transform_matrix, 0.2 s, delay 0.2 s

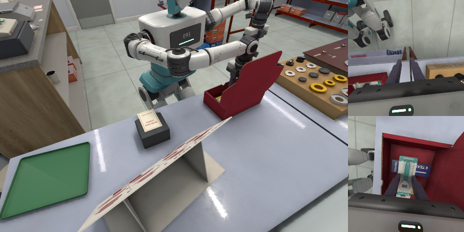R 445 68 43, 0 0 -100, 99 -16 0, 39. L 328 328 117, 0 0 -100, 16 99 0, 32. Base. Camera 792 -577 603, -55 41 -73, 62 78 -3
right matrix: 0.156 0.988 -0.003 0.445 0.988 -0.156 0.000 0.068 -0.001 -0.003 -1.000 0.043; gripper: 0.039
left matrix: -0.987 0.163 0.000 0.328 0.163 0.987 0.000 0.328 0.000 0.000 -1.000 0.117; gripper: 0.032
base: 0.000 0.000 0.000

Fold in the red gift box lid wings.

right matrix: 0.156 0.988 -0.002 0.445 0.988 -0.156 -0.001 0.068 -0.001 -0.002 -1.000 0.101
left matrix: -0.987 0.163 0.001 0.327 0.163 0.987 0.000 0.328 -0.001 0.000 -1.000 0.118
